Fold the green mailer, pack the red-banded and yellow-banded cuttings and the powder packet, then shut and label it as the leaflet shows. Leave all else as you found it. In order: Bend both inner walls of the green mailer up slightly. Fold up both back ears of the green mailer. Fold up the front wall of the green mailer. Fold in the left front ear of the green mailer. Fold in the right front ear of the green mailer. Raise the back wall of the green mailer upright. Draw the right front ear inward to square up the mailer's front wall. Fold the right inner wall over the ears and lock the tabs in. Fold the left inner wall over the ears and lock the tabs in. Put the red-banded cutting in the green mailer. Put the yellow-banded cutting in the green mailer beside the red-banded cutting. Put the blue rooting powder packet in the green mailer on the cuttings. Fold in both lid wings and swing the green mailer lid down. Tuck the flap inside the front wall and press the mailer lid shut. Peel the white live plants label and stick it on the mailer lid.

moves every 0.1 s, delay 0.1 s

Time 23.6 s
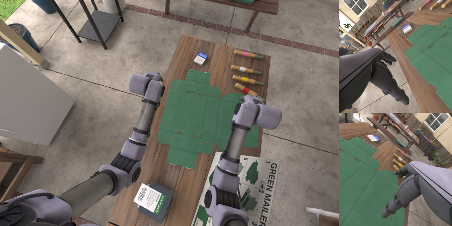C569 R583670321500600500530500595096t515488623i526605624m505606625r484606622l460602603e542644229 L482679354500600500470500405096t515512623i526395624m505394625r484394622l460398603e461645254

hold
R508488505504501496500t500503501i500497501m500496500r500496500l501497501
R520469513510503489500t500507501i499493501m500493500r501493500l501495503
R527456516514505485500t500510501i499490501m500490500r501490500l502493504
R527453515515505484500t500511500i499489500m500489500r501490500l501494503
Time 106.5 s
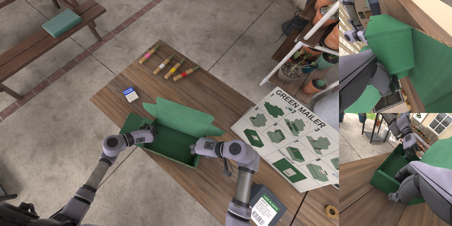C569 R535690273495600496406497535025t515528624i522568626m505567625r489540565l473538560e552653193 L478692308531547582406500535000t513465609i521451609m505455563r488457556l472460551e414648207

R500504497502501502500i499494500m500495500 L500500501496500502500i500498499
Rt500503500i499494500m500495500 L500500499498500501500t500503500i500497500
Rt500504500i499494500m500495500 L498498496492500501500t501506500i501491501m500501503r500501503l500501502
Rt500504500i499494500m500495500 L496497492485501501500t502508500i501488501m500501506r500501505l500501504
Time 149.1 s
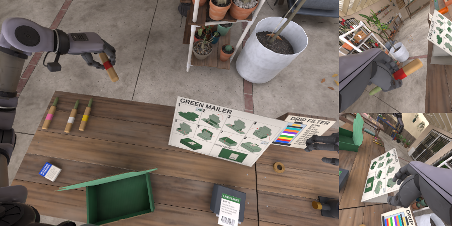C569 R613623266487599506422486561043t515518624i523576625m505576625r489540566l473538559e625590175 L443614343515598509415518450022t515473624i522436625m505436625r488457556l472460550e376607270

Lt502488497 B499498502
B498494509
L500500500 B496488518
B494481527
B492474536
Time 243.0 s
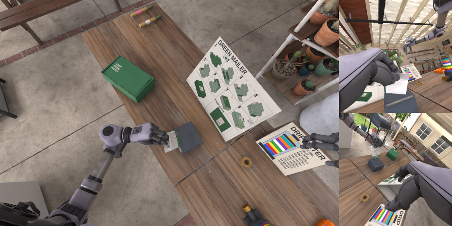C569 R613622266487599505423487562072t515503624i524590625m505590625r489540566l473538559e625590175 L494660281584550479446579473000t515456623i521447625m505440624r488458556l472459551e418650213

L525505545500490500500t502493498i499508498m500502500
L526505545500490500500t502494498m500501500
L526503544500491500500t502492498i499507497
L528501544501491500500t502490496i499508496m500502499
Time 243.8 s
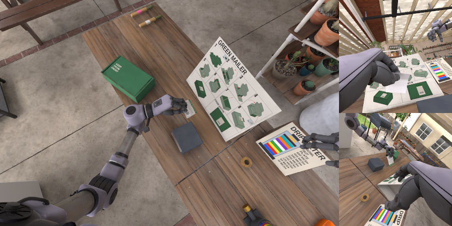C569 R613622266488599505423487562072t515503624i524590625m505590625r489540566l473538559e625590175 L517661319587549500455580460000t514457623i521447625m505441624r488457556l472459551e440652236

L519495521
L506498507500498500500
Lt503492498i499509497m500501500
Lt503494498i499508497
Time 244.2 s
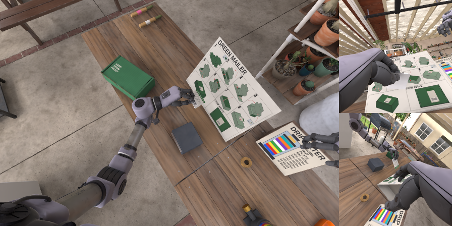C569 R613622266488599505423487562072t515503624i524590625m505590625r489540566l473538559e625590175 L523659327587549505457580458000t514457623i521447625m505441624r488457556l472459551e448650243

B500501500
B502506501
B506515504
B510526507
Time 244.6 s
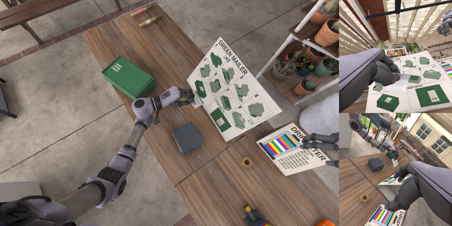C569 R613622266488599505423487562072t515503624i524590625m505590625r489540566l473538559e626590174 L523659327587549505457580457000t515457624i521448625m505441624r488457556l472459551e448650243

B513536510
B515545512
B518552514
B520557515
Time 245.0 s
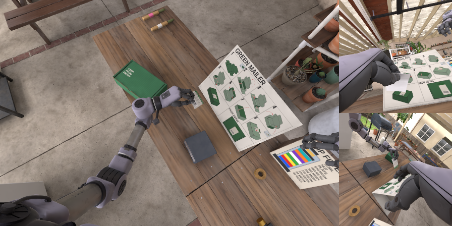C569 R613622266488599505423487562072t515503624i524590625m505590625r489540566l473538559e627590173 L523659327587549505457580458000t515457624i521448625m505441624r488457556l472459551e450651241

B521562517
B522563517
B521562517
B521560516
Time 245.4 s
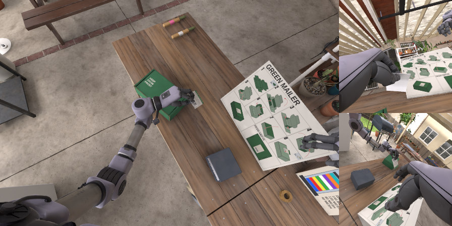C569 R613622266488599505423487562072t515503624i524590625m505590625r489540566l473538559e628590172 L523659327587549505457580458000t515457624i521448625m505441624r488457556l472459551e451650241

B519555515
B517548513
B514541511
B511531508
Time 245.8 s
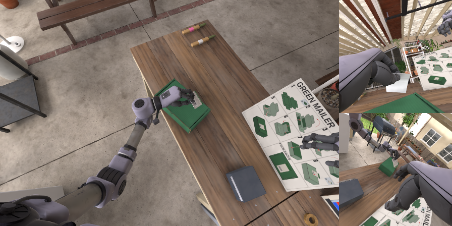C569 R613623266488599505423487562072t515503624i524590625m505590625r489540566l473538559e627590173 L523659328587549505457580458000t515457624i521448625m505441624r488457556l472459551e450651242

B507521506
B504510503
hold
hold
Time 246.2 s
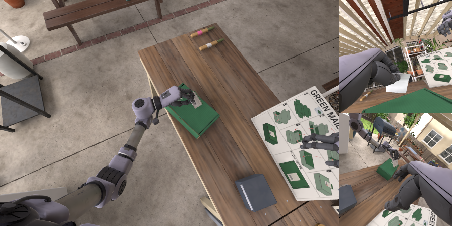C569 R613623266488599505423487562072t515503624i524590625m505590625r489540566l473538559e625590175 L523659327587549505457580458000t515457624i521448625m505441624r488457556l472459551e448650243

hold
hold
hold
hold
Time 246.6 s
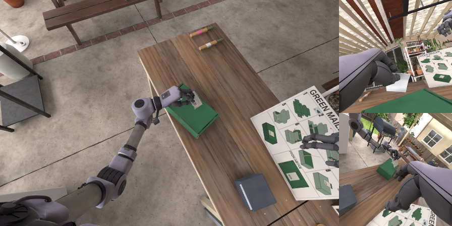C569 R613622266488599505423487562072t515503624i524590625m505590625r489540566l473538559e625590175 L523659327587549505457580458000t515457624i521448625m505441624r488457556l472459551e447650243

R492521514506502504500t500504500i500496500m500498500
R484542528511504508500t500507500i499494500m500495500
R475549534513505510500i499494500
R473544534512505508500t500506500i499494500m500495500
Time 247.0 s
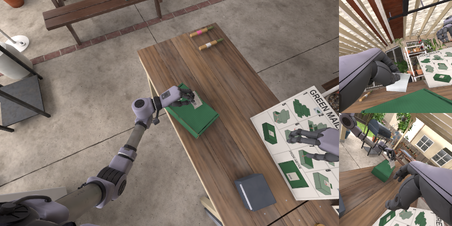C569 R608634274480597516427474563064t515507624i524586625m505587625r489540566l473538559e621603178 L523659327587549505457580458000t515457624i521448625m505441624r488457556l472459551e448650243

R469542534511505508500t500506500i499495500m500495500
R464538535510505508500i499495500m500495500
R460534534509505507500t500505500i500495500m500495500
R457530534508504507500t500504500i500495500m500495500
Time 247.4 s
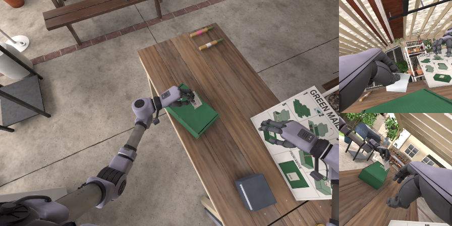C569 R593651290470590533435456562052t515514624i523579625m505581625r489540566l473538559e605627186 L523659327587549505457580458000t515457624i521448625m505441624r488457556l472459551e447651243

R454526533507504507500t500504500i500495500m500495500
R452522533507504507500t500504500i500496500m500495500
R449518532507503507500t500504500i500496500m500495500
R448513531506503506500i500496500m500495500
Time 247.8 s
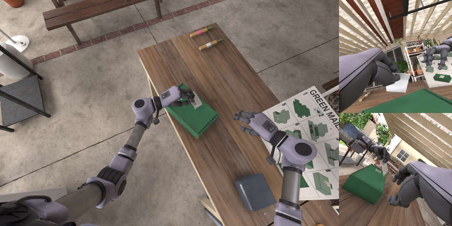C569 R572662305463582544445442560041t515518624i523574625m505575625r489540566l473538559e585643196 L523659327587549505457580458000t515457624i521448625m505441624r488457556l472459551e448651243

R447508530505503506500t500504500i500496500m500495500
R449505528505502506500i500496500m500496500
R468503517503501504500t500504500i500496500m500496500
R489500505t500503500i500496500m500495500
